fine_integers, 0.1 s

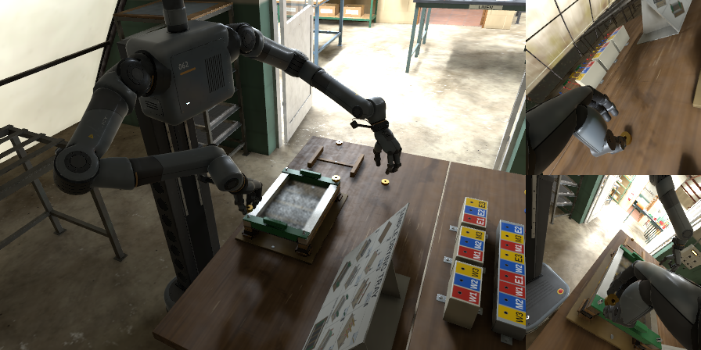R 334 -80 133, 1 0 -100, -16 99 0, 18, tips 17 29 123, 25 63 125, 6 64 124, -14 43 56. L 560 425 88, 0 0 -100, -92 38 0, 40, tips 17 -18 124, 26 -75 125, 6 -75 125, -13 -40 67. Base. Camera 991 -745 893, -54 62 -57, 78 63 -6
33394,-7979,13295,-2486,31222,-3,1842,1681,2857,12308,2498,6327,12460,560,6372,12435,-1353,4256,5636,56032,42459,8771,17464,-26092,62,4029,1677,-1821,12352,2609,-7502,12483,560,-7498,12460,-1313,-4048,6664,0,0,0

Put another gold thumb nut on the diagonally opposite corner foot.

32471,-7534,12243,-3074,31236,-15,335,2044,5504,11358,2399,4931,11961,560,5075,11922,-1338,4218,5674,56680,43387,7880,19185,-24841,70,4052,1696,-1796,12350,2638,-7534,12503,560,-7509,12453,-1330,-4046,6675,1,0,4
